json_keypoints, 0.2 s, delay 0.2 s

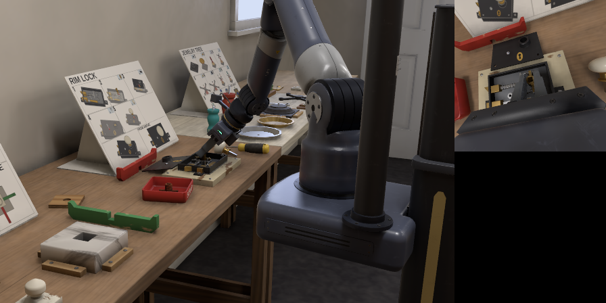R 538 -242 810, 65 13 -75, 21 -98 2, 16. Base. Camera -315 1121 1266, 47 -84 -27, -87 -50 2
{"arm": {"points": [459.6, -257.4, 899.7, 534.0, -224.5, 809.5, 541.5, -260.2, 810.1]}, "base": [0.0, 0.0, 0.000]}

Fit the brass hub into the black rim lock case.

{"arm": {"points": [460.1, -257.0, 899.1, 532.7, -216.3, 808.8, 543.6, -267.6, 809.6]}}
